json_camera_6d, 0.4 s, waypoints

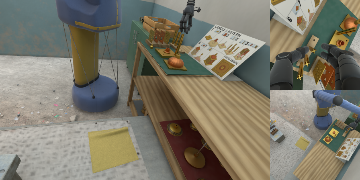R 411 -488 1123, -12 96 27, -70 11 -71, 37, tips 0 -31 177, 15 29 178, -15 30 178. Camera 1191, 16 -79 -59
{"arm": {"position": [0.411, -0.488, 1.123], "rotation": [0.704, 0.274, -0.655, -0.699, 0.106, -0.707], "gripper": 0.037, "thumb": [0.000, -0.031, 0.177], "index": [0.015, 0.029, 0.178], "middle": [-0.015, 0.030, 0.178]}}

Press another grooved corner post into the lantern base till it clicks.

{"arm": {"position": [0.411, -0.486, 1.125], "rotation": [0.704, 0.274, -0.655, -0.700, 0.110, -0.706], "gripper": 0.037, "thumb": [0.000, -0.031, 0.177], "index": [0.015, 0.029, 0.178], "middle": [-0.015, 0.030, 0.178]}}
